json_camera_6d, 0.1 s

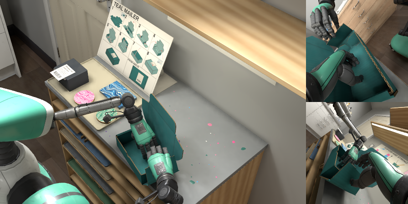R 16 220 1426, 8 8 99, -40 -91 11, 52, tips 15 13 125, 21 80 125, 4 80 125, -12 80 122, -28 82 109. L -42 196 1578, 8 69 72, -48 -61 63, 38, tips 15 -19 124, 21 -73 125, 4 -72 125, -13 -73 121, -27 -75 109. Base. Camera 2083, 1 -71 -70
{"right": {"position": [0.016, 0.220, 1.426], "rotation": [-0.914, 0.404, 0.045, -0.398, -0.911, 0.109], "gripper": 0.052, "thumb": [0.015, 0.013, 0.125], "index": [0.021, 0.080, 0.125], "middle": [0.004, 0.080, 0.125], "ring": [-0.012, 0.080, 0.122], "little": [-0.028, 0.082, 0.109]}, "left": {"position": [-0.042, 0.196, 1.578], "rotation": [-0.872, 0.399, -0.283, -0.483, -0.607, 0.631], "gripper": 0.038, "thumb": [0.015, -0.019, 0.124], "index": [0.021, -0.073, 0.125], "middle": [0.004, -0.072, 0.125], "ring": [-0.013, -0.073, 0.121], "little": [-0.027, -0.075, 0.109]}, "base": [0.000, 0.000, 0.000]}

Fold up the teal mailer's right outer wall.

{"right": {"position": [0.015, 0.212, 1.430], "rotation": [-0.930, 0.354, 0.101, -0.357, -0.934, -0.009], "gripper": 0.043, "thumb": [0.016, 0.021, 0.124], "index": [0.021, 0.076, 0.125], "middle": [0.004, 0.078, 0.125], "ring": [-0.012, 0.076, 0.122], "little": [-0.028, 0.078, 0.109]}, "left": {"position": [-0.044, 0.202, 1.587], "rotation": [-0.871, 0.396, -0.290, -0.485, -0.609, 0.628], "gripper": 0.046, "thumb": [0.016, -0.014, 0.125], "index": [0.021, -0.079, 0.126], "middle": [0.004, -0.072, 0.125], "ring": [-0.013, -0.072, 0.121], "little": [-0.027, -0.075, 0.109]}, "base": [0.000, 0.000, 0.000]}
